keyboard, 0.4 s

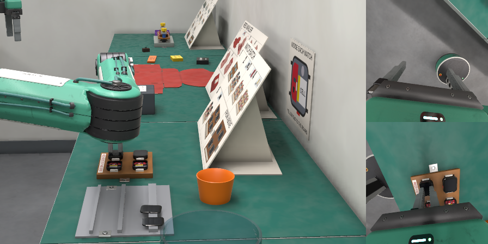R -171 495 1381, 0 100 0, 100 0 6, 14. L -577 296 1952, 0 100 0, 47 0 -88, 110. Base. Camera 537, 0 30 96, 100 0 0

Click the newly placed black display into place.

R> f15 s1 L> a1
